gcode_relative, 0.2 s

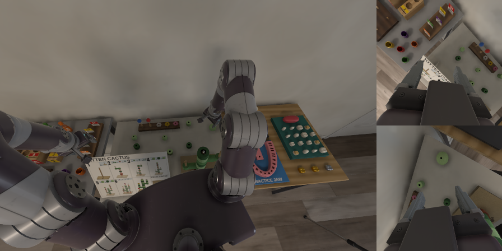R 446 -326 215, 27 -5 -96, -90 -38 -23, 78. L 413 316 382, 40 15 -90, 35 -94 0, 78. Base. Head -20 57. Camera 8 -24 946, 51 -19 -84, -34 -94 0

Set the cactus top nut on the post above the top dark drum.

T1 G91 G1 X20.4 Y-27.0 Z-24.8 A2.0 B1.0 C7.6 S77.9
T2 G91 G1 X0.1 Y-0.5 Z0.1
